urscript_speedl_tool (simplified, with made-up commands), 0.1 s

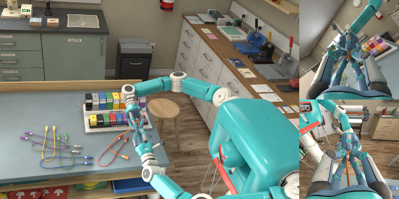R 58 900 1075, 31 26 -92, -73 68 -5, 8, tips 0 -15 123, 10 0 123, 0 6 123, -10 0 123. L 67 908 1052, -30 -26 92, 95 0 31, 7, tips 0 12 123, 15 0 123, 0 -9 123, -7 0 123. Base. Camera 1123, 7 56 82, 99 -12 0

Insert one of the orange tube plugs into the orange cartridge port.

right: speedl(in_tool([0.012, -0.006, -0.056, 0.00, 0.00, 0.00]), a=5)
right: rq_move(255)
right: set_thumb([0.000, 0.038, -0.037])
right: set_index([-0.046, 0.000, -0.060])
right: set_middle([0.000, -0.046, -0.061])
right: set_ring([0.046, 0.000, -0.060])
left: speedl(in_tool([0.002, -0.003, 0.003, 0.05, -0.03, -0.02]), a=5)
left: rq_move(238)
left: set_thumb([0.000, 0.028, 0.011])
left: set_index([0.036, -0.005, 0.010])
left: set_middle([-0.005, -0.032, 0.011])
left: set_ring([-0.028, -0.005, 0.011])
set_base([0.000, 0.000, 0.00])
